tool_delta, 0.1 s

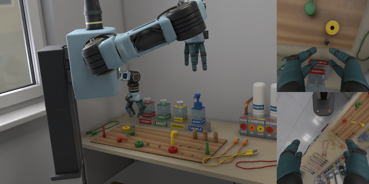R 195 225 1285, 0 100 0, -8 0 100, 112, tips 19 -66 131, 19 66 131, -19 66 131, -19 -66 131. L -63 593 1905, 0 100 -1, -87 1 48, 30, tips 19 23 131, 19 -23 131, -19 -23 131, -19 23 131. Base. Camera 1482, -2 24 97, 100 8 0

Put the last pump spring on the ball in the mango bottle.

R500500500500500500500 L507514517500500501499t500499500i500500500m500500500r500500500 B500500500
